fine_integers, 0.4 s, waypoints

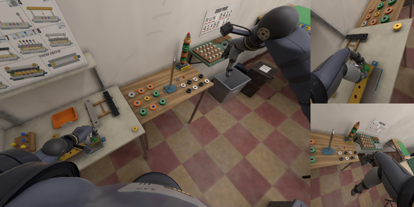R 600 -197 1188, 0 0 -100, 100 0 0, 96, tips 15 -12 123, 21 106 124, 4 106 125, -13 107 122, -28 104 102. L 286 379 870, 1 2 -100, -100 -5 -1, 19, tips 15 -30 124, 24 -64 126, 7 -64 125, -11 -43 56, -22 -42 51. Base. Camera 121 13 1520, 57 10 -82, 18 -98 0
59951,-19735,118808,-22207,-22217,2,9600,1495,-1205,12306,2111,10565,12424,395,10633,12532,-1254,10668,12163,-2815,10436,10223,28627,37865,87011,-22576,21569,130,1885,1527,-2982,12413,2350,-6376,12554,672,-6359,12512,-1052,-4320,5590,-2196,-4177,5088,0,0,0

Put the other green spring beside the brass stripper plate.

59962,-19713,118804,-22207,-22217,3,9600,1492,-1200,12307,2112,10562,12425,393,10631,12533,-1256,10666,12164,-2816,10434,10224,28626,37879,87003,-22579,21566,132,2579,1519,-2586,12449,2363,-6822,12570,676,-6734,12549,-1073,-4333,5581,-2154,-4180,5090,-9,2,4
